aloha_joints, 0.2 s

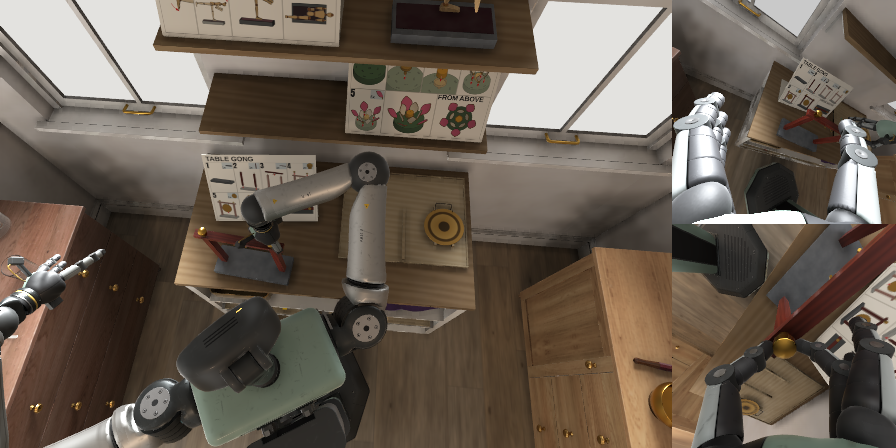R joints 122 30 -110 122 -72 22 166, 434 -109 319, 0 0 -100, 96 26 0, 22, tips 0 -20 144, 23 79 145, 0 20 146, -23 81 144. L joints 70 95 -41 118 -58 23 -147, 522 364 505, 64 -51 -58, -31 -85 42, 126, tips 0 76 145, 23 -74 147, 0 -74 147, -23 -74 147. Torso joints 815. Base. Camera -47 -120 1479, 36 -16 -92, -42 -91 0
[1.227, 1.662, -0.715, 2.065, -1.011, 0.409, -2.569, 1.00, 0.000, 0.076, 0.145, 0.023, -0.074, 0.147, 0.000, -0.074, 0.147, -0.023, -0.074, 0.147, 2.136, 0.518, -1.912, 2.128, -1.264, 0.381, 2.892, 0.17, 0.000, -0.020, 0.144, 0.023, 0.079, 0.145, 0.000, 0.020, 0.146, -0.023, 0.081, 0.144, 0.815, 0.000, 0.000, 0.000]

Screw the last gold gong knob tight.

[1.227, 1.662, -0.715, 2.065, -1.011, 0.409, -2.569, 1.00, 0.000, 0.076, 0.145, 0.023, -0.074, 0.147, 0.000, -0.074, 0.147, -0.023, -0.074, 0.147, 2.136, 0.518, -1.912, 2.127, -1.265, 0.383, 2.890, 0.24, 0.000, -0.025, 0.144, 0.023, 0.079, 0.145, 0.000, 0.023, 0.146, -0.023, 0.081, 0.144, 0.815, 0.000, 0.000, 0.000]
